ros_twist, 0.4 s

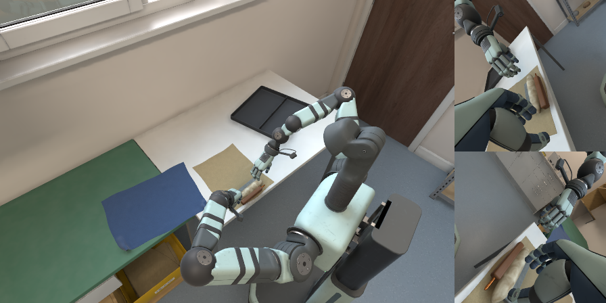R 373 -101 884, 1 0 -100, 17 98 0, 44, tips 12 10 105, 18 68 105, 3 67 106, -11 68 102. L 372 96 880, 0 0 -100, -17 99 0, 32, tips 13 -17 104, 17 -62 105, 3 -62 105, -11 -62 102. Base. Camera 35 551 1875, 42 -50 -76, -78 -63 -1

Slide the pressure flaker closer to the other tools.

right_twist: {linear: {x: 0.002, y: 0.001, z: -0.001}, angular: {x: 0.00, y: 0.00, z: 0.00}}
right_gripper: {position: 0.045}
right_thumb: {thumb_x: 0.000, thumb_y: 0.000, thumb_z: 0.000}
right_index: {index_x: 0.000, index_y: 0.000, index_z: 0.000}
right_middle: {middle_x: 0.000, middle_y: 0.000, middle_z: 0.000}
right_ring: {ring_x: 0.000, ring_y: 0.000, ring_z: 0.000}
left_twist: {linear: {x: 0.002, y: 0.001, z: -0.001}, angular: {x: 0.00, y: 0.00, z: 0.00}}
left_gripper: {position: 0.032}
left_thumb: {thumb_x: 0.000, thumb_y: 0.000, thumb_z: 0.000}
left_index: {index_x: 0.000, index_y: 0.000, index_z: 0.000}
left_middle: {middle_x: 0.000, middle_y: 0.000, middle_z: 0.000}
left_ring: {ring_x: 0.000, ring_y: 0.000, ring_z: 0.000}
cmd_vel: {linear: {x: 0.036, y: 0.073}, angular: {z: -0.386}}
